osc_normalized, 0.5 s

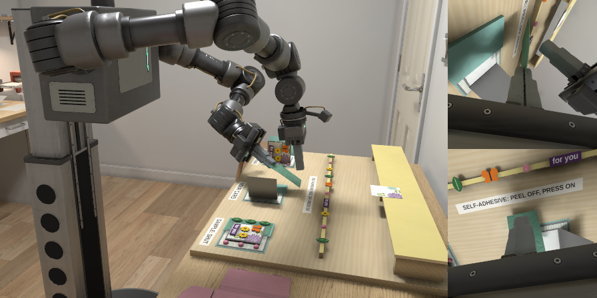R 583 21 96, 17 -1 -99, -4 -100 0, 0. L 502 28 94, 74 -53 -41, 47 -2 88, 1. Base. Camera 603 -1050 474, -20 93 -30, 98 21 0

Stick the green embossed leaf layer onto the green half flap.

[-0.052, 0.008, -0.070, 0.000, 0.000, 0.000, 1.00, -0.130, 0.010, -0.051, 0.000, 0.000, 0.000, 1.00, 0.000, 0.000, 0.000]
